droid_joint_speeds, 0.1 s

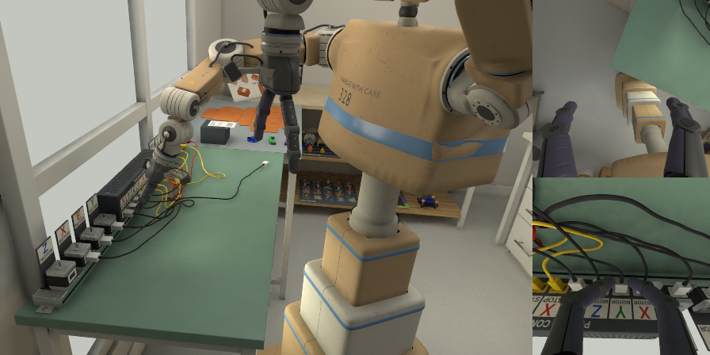R joints 85 16 -115 61 -56 -17 73, 565 -274 59, 39 -19 -90, 44 90 0, 18, tips 0 -17 146, 0 17 147. L joints 140 13 -119 97 -69 45 -100, 377 162 362, 0 0 -100, 0 -100 0, 126, tips 0 75 146, 0 -74 147. Torso joints 555. Base. Camera 623 712 583, -36 -84 -42, -93 37 5

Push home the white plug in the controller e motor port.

[0.25, 0.52, 0.10, 0.85, -0.25, -0.20, 0.21, 0.86, 0.000, 0.000, 0.000, 0.000, 0.000, 0.000, 0.00, 0.00, 0.00, 0.00, 0.00, 0.00, 0.00, 0.00, 0.000, 0.000, 0.000, 0.000, 0.000, 0.000, 0.000, 0.000, 0.000, 0.00]
